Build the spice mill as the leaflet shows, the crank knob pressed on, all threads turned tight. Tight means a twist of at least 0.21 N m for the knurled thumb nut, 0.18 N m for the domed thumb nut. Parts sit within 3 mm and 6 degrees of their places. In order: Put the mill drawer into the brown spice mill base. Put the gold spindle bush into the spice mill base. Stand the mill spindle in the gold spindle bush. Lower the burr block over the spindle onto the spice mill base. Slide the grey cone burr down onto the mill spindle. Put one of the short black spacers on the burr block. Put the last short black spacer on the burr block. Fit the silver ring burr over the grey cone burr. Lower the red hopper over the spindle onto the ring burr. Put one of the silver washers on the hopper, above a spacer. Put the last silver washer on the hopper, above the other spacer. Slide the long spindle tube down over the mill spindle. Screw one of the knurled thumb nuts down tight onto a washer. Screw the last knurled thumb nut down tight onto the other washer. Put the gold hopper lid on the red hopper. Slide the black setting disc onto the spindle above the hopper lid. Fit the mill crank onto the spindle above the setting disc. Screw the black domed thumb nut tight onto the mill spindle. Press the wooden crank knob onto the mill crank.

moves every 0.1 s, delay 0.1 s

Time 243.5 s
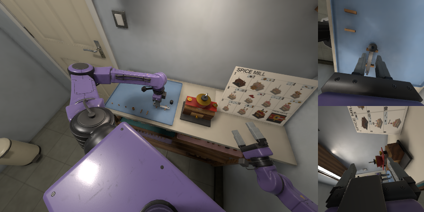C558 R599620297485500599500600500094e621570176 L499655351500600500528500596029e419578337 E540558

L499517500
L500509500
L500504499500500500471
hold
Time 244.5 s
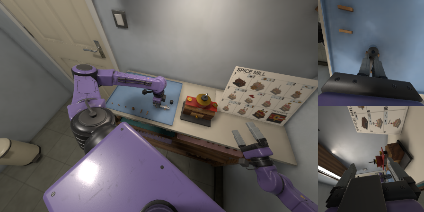C558 R599619297485500599500600500094e621570176 L499660351499600500529500596013e420580338 E540558

L500457500
L500446500
L501442500
L503441499
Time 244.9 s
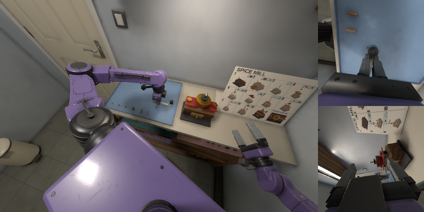C558 R599619297485500599500600500094e621570176 L499648351500600500529500596013e418577337 E540558

L509444498e505493503
L523449495e520495512
L540456492
L557463490500500500500
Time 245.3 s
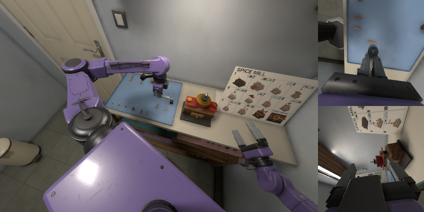C558 R599619297485500599500600500094e621570176 L502628351500600500528500596013e419573338 E540558

R501500501 L568467488
R498500505 L574470487
R494500510500500500491 L575470486e574488514
R487500521 L575471486
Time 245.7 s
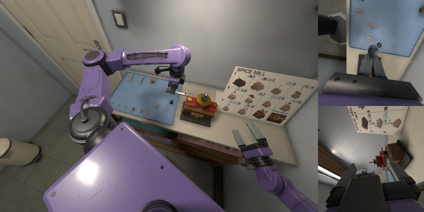C558 R598619298485500599500600500094e621570178 L526615347499600500529501596013e446568347 E540558

R481499531500500500468 L575471486
R476500539 L575472486e574483492
R474500542500500500474 L574472487e572484485
R474500542 L568478487e567487480
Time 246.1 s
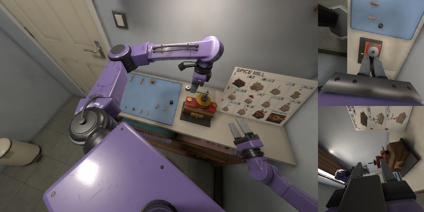C558 R592620308485500599500600500039e624571192 L552606342499600500528501596013e473563346 E540558

R475500540 L559486489e557491478
R480500532 L542503492e540500483
R485499523 L526516496e524510490
R491499513 L511523499
